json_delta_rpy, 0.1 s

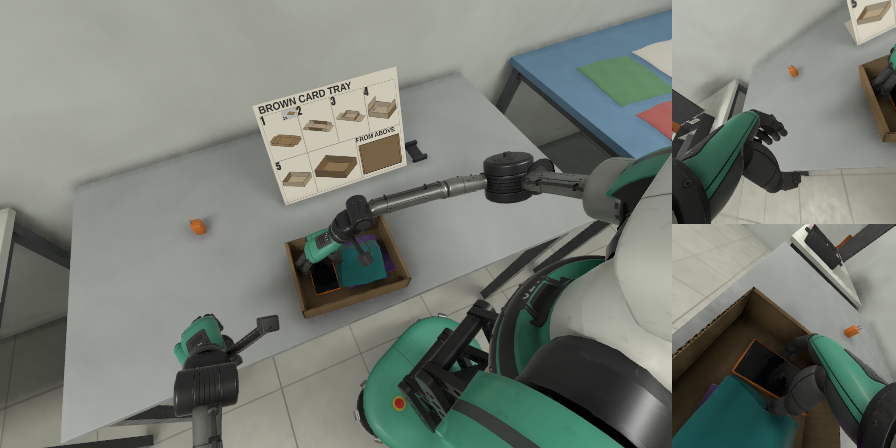R 476 101 821, 0 0 -100, 46 89 0, 70, tips 15 5 125, 24 90 125, 6 90 125, -10 40 63, -22 39 56. L 430 377 981, -1 0 -100, -100 1 1, 60, tips 15 -9 124, 21 -84 125, 4 -84 125, -13 -85 122, -28 -87 109. Base. Camera 189 286 1601, 39 -33 -86, -69 -72 -4

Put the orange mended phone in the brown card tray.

{"right": {"grip": 0.78, "ring": {"ring_x": 0.0, "ring_y": 0.0, "ring_z": 1.2}}, "left": {"grip": 0.63}}
